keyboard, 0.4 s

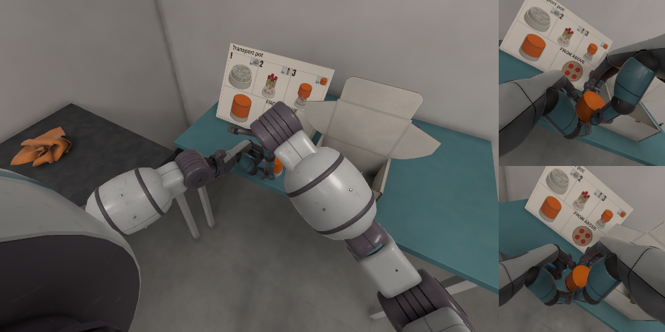R 77 542 477, -1 100 -1, 38 1 92, 49, tips 21 22 153, 34 91 155, 9 91 154. L 67 583 481, 87 48 -13, -13 -2 -99, 33, tips 21 -20 153, 22 -91 155, 9 -56 78. Base. Head 29 50. Camera 673, 0 77 64, 100 0 0

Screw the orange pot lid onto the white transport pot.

R> r1 e18 x15 L> a1 f1 s1 q6 x15
